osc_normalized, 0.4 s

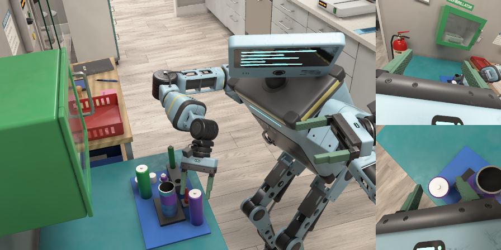R 521 73 144, 46 38 -80, 63 -78 -1, 74. L 384 386 483, 90 -42 -7, -42 -91 4, 110. Base. Camera 961 872 1039, -39 -72 -57, -85 52 -7

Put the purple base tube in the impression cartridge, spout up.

[0.000, 0.000, 0.000, 0.000, 0.001, -0.013, 0.25, 0.000, 0.000, 0.000, 0.000, 0.000, 0.000, -1.00, 0.000, 0.000, 0.000]
